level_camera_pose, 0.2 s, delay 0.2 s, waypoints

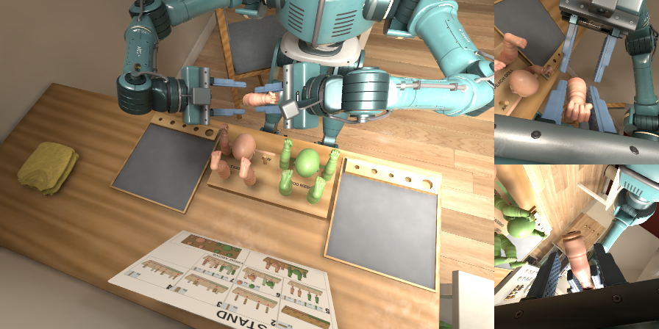R -55 437 377, 87 43 25, 9 -63 77, 46. L -3 417 353, -73 52 44, 1 -63 77, 28. Base. Camera 755, -8 90 44, 100 8 0
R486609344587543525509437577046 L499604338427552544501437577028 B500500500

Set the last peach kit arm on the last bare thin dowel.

R480606343587543525509436577046 L499612340427562529482442580000
